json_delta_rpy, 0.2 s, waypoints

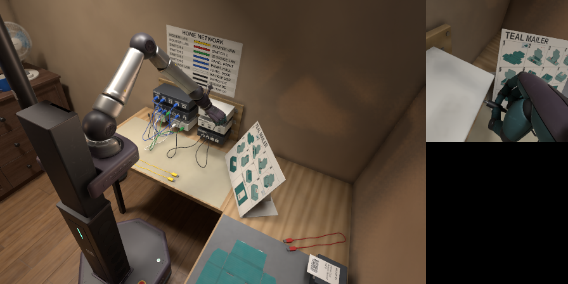R 620 -247 208, 29 0 -96, 1 -100 0, 0, tips 18 35 106, 19 55 109, 6 45 63, -10 43 56, -22 42 51. Base. Camera -411 -650 997, 71 29 -64, 45 -89 9

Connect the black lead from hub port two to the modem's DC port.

{"arm": {"position": {"x": 2.8, "y": 0.0, "z": -0.6}, "rotation": {"roll": 0.0, "pitch": 0.1, "yaw": 0.0}, "thumb": {"thumb_x": 2.3, "thumb_y": 17.5, "thumb_z": -10.1}, "index": {"index_x": 4.1, "index_y": -16.7, "index_z": -11.2}, "middle": {"middle_x": 0.0, "middle_y": 0.0, "middle_z": -0.1}, "ring": {"ring_x": -0.2, "ring_y": 0.0, "ring_z": 0.1}, "little": {"little_x": 0.7, "little_y": -0.8, "little_z": 0.7}}}
